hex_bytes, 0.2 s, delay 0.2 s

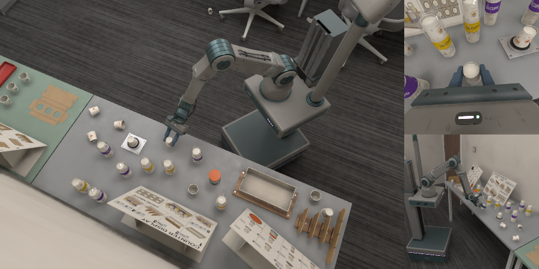R -225 1381 578, -45 65 -62, -81 1 59, 39. Base. Camera 1443, -4 91 41, 100 4 0

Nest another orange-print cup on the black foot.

905A378326E28058FEA6E800800800
